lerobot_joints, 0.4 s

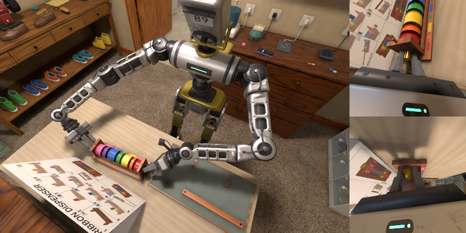R joints 65 43 -64 34 -60 87 62, 550 -341 48, 8 72 -69, -97 -9 -21, 26. L joints 65 30 -93 97 -157 27 -4, 518 -43 50, 55 -66 -51, -72 -7 -69, 21. Torso joints 446. Base. Camera 688 178 799, -53 -27 -81, -47 88 1
{"right_j1.pos": 64.9, "right_j2.pos": 43.3, "right_j3.pos": -64.3, "right_j4.pos": 33.6, "right_j5.pos": -60.4, "right_j6.pos": 86.9, "right_j7.pos": 61.8, "right_grip.pos": 24, "left_j1.pos": 64.7, "left_j2.pos": 29.5, "left_j3.pos": -92.7, "left_j4.pos": 97.1, "left_j5.pos": -156.6, "left_j6.pos": 26.9, "left_j7.pos": -3.5, "left_grip.pos": 19, "t1.pos": 445.8, "forward.pos": 0.0, "left.pos": 0.0, "turn_left.pos": 0.0}

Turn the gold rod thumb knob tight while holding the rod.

{"right_j1.pos": 65.4, "right_j2.pos": 42.5, "right_j3.pos": -64.6, "right_j4.pos": 32.3, "right_j5.pos": -60.7, "right_j6.pos": 87.6, "right_j7.pos": 61.8, "right_grip.pos": 16, "left_j1.pos": 63.9, "left_j2.pos": 29.6, "left_j3.pos": -92.0, "left_j4.pos": 97.3, "left_j5.pos": -158.2, "left_j6.pos": 27.0, "left_j7.pos": -3.6, "left_grip.pos": 11, "t1.pos": 445.8, "forward.pos": 0.0, "left.pos": 0.0, "turn_left.pos": 0.0}
